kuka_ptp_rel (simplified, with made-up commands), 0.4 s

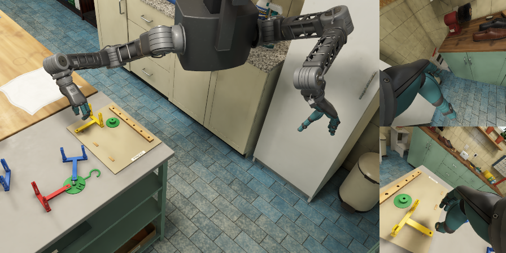R joints -45 30 81 112 93 -102 -61, 155 -610 129, 0 -2 -100, 86 51 -1, 40, tips 15 19 124, 24 75 126, 6 74 125, -10 40 66. L joints 128 24 -121 85 97 -98 127, 590 191 316, 5 -9 -99, -24 -97 7, 96, tips 15 12 123, 21 -106 124, 4 -106 125, -13 -107 122. Torso joints 358. Base. Camera 1253 -518 1149, -66 24 -72, 26 96 8

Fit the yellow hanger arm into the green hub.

R: PTP_REL {A1 -2.84, A2 -4.42, A3 1.10, A4 1.66, A5 1.31, A6 0.01, A7 -2.60}
R: GRIP(40.8)
L: PTP_REL {A1 0.03, A2 -0.03, A3 0.04, A4 -0.02, A5 0.06, A6 -0.05, A7 0.00}
